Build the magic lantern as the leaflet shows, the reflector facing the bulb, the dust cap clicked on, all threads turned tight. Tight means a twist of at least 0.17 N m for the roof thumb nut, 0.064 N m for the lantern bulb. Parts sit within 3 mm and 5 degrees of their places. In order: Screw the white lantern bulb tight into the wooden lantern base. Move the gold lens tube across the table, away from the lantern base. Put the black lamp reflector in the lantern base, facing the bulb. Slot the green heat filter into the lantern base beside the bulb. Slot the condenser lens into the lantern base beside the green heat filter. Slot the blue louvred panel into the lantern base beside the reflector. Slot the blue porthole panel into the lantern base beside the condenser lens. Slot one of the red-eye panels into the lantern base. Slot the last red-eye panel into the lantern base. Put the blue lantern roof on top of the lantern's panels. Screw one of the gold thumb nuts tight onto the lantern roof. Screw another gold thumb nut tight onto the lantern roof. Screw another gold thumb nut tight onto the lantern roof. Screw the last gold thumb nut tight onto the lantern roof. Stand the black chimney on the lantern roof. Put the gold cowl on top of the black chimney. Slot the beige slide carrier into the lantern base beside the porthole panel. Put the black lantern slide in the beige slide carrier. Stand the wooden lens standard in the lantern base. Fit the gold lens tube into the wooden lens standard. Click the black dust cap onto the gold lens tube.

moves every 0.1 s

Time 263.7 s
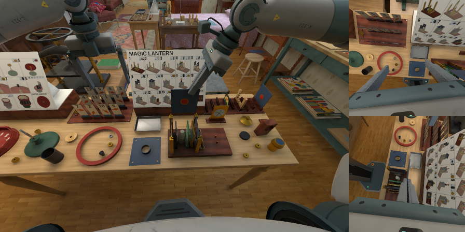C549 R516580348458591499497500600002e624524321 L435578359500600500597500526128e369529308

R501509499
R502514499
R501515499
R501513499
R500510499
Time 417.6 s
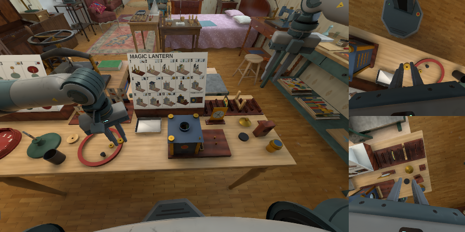C549 R605581373500600500594500465034e645526299 L450614314500600500414500449023e366558308

L585483501500491499500
L584483500500491499500
L584482500500492499500e589483547
L584482500500492499500
L584482500500492499500e587467529
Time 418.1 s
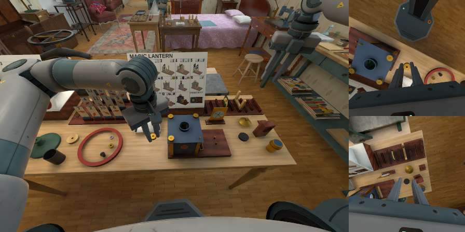C549 R605581373500600500594500465034e645526299 L480608314500600500420500440023e401552330

L584482500500491499500e585463521
L584482501501491499500
L583484501501491499500
L579494501501492499500
L571507501500493499500
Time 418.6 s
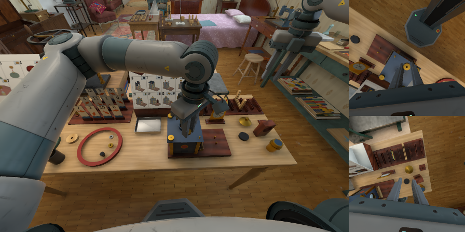C549 R604580373500600500594500465034e645525299 L516600315499600500428499430023e435540337

L552522500500495499500
L531530500
L513525500
L503515500
hold
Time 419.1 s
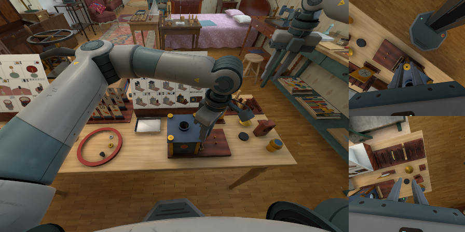C549 R604580373500600500594500465034e644525299 L529609316500600499432499427023e448544337

hold
hold
hold
hold
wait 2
L499499499
